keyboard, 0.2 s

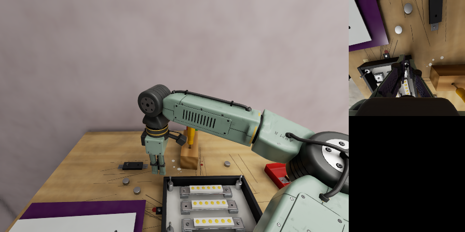R -50 408 387, 0 100 1, 16 -1 99, 8. Base. Camera 514, 0 48 88, 100 0 0

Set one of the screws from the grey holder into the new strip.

> d35 f1 s34 e4
